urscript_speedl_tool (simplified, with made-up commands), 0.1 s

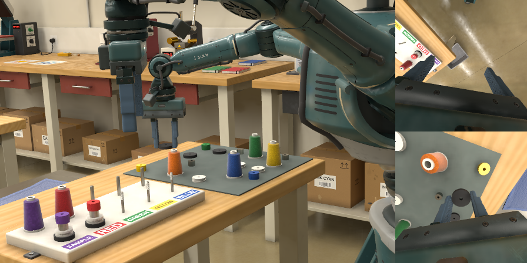R -106 414 1707, 0 100 -1, -99 0 14, 39. L -111 199 1013, 0 100 0, 0 0 -100, 110. Base. Camera 479, -1 22 98, 100 5 0

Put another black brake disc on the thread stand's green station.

right: speedl(in_tool([0.199, 0.018, -0.093, -0.04, 0.01, -0.31]), a=5)
right: rq_move(254)
left: speedl(in_tool([0.000, 0.000, 0.000, 0.00, 0.00, 0.00]), a=5)
left: rq_move(0)
set_base([0.000, 0.000, 0.00])
